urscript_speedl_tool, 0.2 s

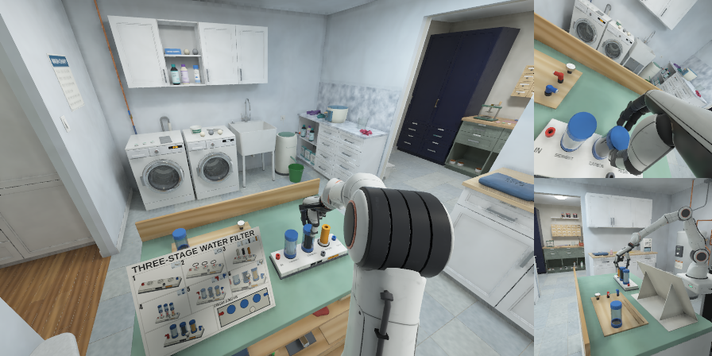R 187 622 691, 0 100 0, -16 0 99, 51, tips 22 28 177, 34 101 178, 8 101 178, -14 57 93, -30 56 84. Base. Camera 1644, 0 48 88, 100 0 0

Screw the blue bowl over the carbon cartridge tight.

speedl(in_tool([0.004, -0.002, 0.014, 0.00, 0.00, 0.00]), a=5)
rq_move(190)
set_thumb([0.000, 0.047, -0.010])
set_index([-0.004, -0.017, -0.006])
set_middle([0.000, -0.013, 0.000])
set_ring([0.000, 0.000, -0.010])
set_little([0.000, 0.005, -0.010])
set_base([0.000, 0.000, 0.00])
